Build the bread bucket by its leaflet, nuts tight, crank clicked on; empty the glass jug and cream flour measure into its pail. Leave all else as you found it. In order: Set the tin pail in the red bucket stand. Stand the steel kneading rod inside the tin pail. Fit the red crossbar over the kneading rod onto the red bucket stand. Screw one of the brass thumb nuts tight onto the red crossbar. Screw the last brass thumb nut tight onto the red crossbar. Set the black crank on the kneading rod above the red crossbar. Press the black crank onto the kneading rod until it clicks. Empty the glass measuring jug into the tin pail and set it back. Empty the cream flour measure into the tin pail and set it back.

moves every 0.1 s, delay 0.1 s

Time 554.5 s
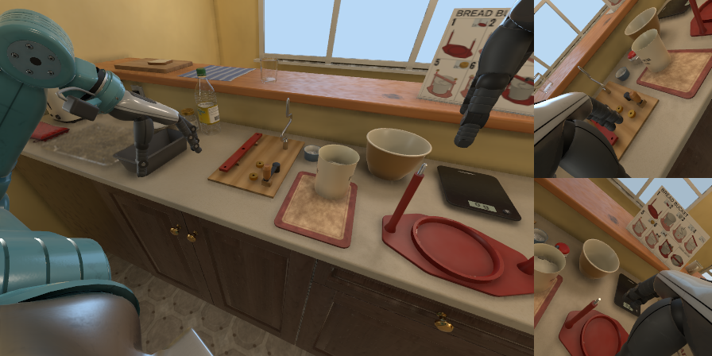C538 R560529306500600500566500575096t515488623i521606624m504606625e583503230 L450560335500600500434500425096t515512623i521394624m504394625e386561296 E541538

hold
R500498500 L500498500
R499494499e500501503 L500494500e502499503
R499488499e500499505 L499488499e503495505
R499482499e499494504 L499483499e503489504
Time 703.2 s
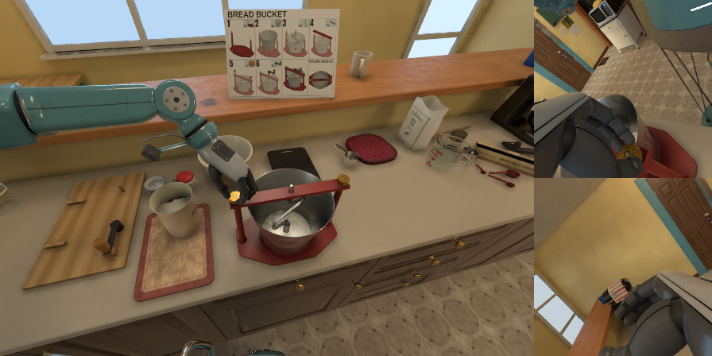C546 R619518333508514599600500491040t515519624i521574625m504574625e630550242 L479596322499600500411499545018t517469623i523437624m505434625e400537296 E505546

L502500502500555500500t498470486i498514494
L503500502500551500500e548503516
L503500501499547500500
L503500501500546500500
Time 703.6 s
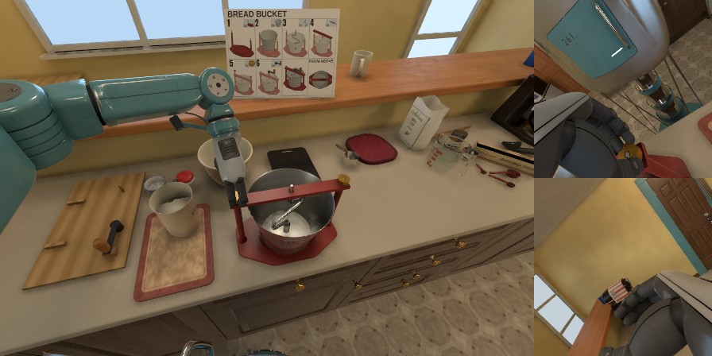C546 R619518332509514599600500491040t515519624i521574625m504574625e630550242 L479596322500600500466500594018t517468623i523436624m505434625e418540303 E505546

L503500500500546500500e538497506
L504500500500546500500
L503500500500546500500t495470486i498515495m500517493
L503500499500546500500e525487500
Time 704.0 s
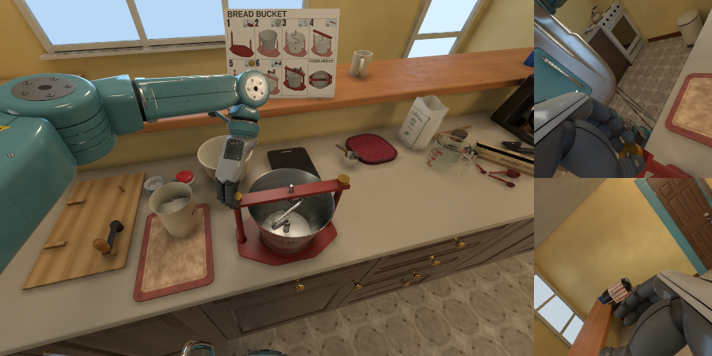C546 R619518333509514599600500491040t515519624i521574625m504574625e630550242 L480596323500600500530500596018t521468623i523435624m505435624e433539306 E505546

L502500500500537501500
L502500500500520501500t489472487i498517494
Lt497475488i498516495m502516492
L500503499499502500500
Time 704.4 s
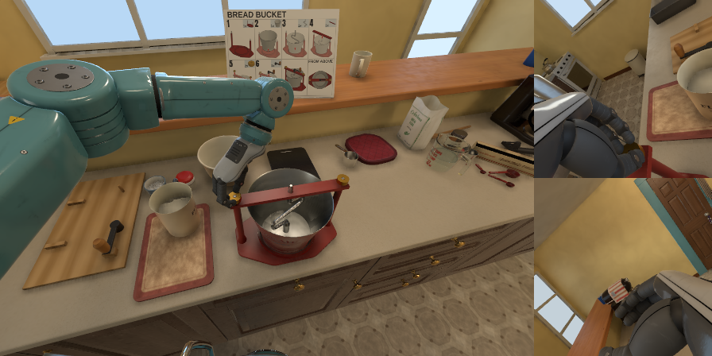C546 R619518333508514599600500492040t515519624i521574625m504574625e630550242 L480596323500600501565499576013t524463621i524435624m503436625e440535306 E505546

hold
L500502500t498476490i497515495
Lt496485495i498510497m501510495e503498500
Lt493503501i499499500m502499499
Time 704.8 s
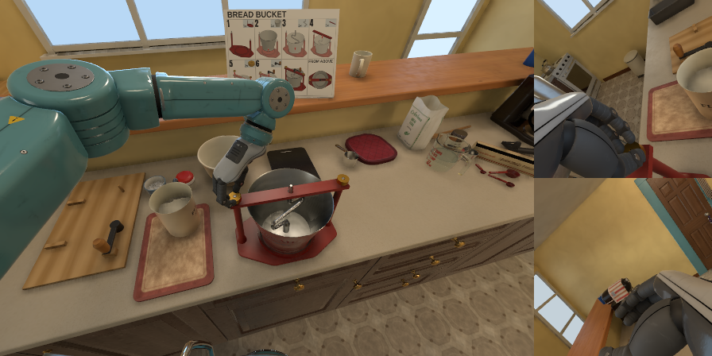C546 R619518333508514599600500492040t515519624i521574625m504574625e630550242 L480595323500600501565499576013t525463621i524435625m504436625e440535306 E505546

Lt490516503i500491501m502491500
Lt489518503i500490501m501489501
Lt489521503i500491501m501489501
Lt490521502i500497500m501495500
